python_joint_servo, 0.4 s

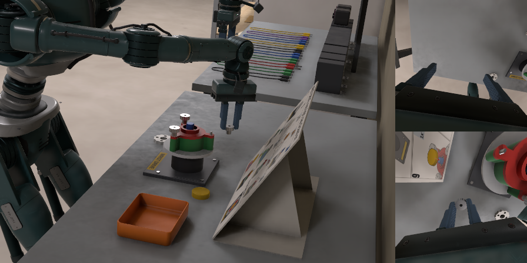R joints 88 -9 -98 48 -86 84 -66, 529 77 925, -2 0 -100, -84 -54 2, 25. L joints 113 66 -102 101 -79 97 -145, 440 352 1062, 0 0 -100, 0 -100 0, 110. Torso joints 404. Base. Camera 841 -1533 1540, -22 90 -37, 96 27 8
right.servo_j([1.537, -0.157, -1.703, 0.837, -1.499, 1.468, -1.145])
right.gripper.move(0.025)
left.servo_j([1.965, 1.153, -1.779, 1.764, -1.387, 1.690, -2.536])
left.gripper.move(0.110)
torso.move(0.404)
base.move(0.000, 0.000, 0.000)

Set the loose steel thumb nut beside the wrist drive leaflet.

right.servo_j([1.414, -0.191, -1.761, 0.751, -1.546, 1.354, -0.655])
right.gripper.move(0.014)
left.servo_j([1.964, 1.155, -1.779, 1.764, -1.387, 1.690, -2.536])
